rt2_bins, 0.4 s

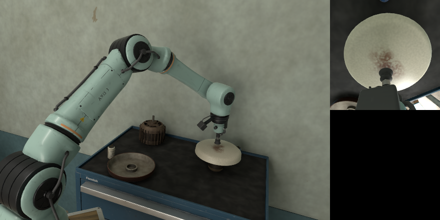R 452 -707 114, 4 -12 -99, -90 -44 2, 40. Camera -298 -99 567, 85 -42 -34, -41 -91 8

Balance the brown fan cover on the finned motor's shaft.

0 142 192 123 103 118 132 0
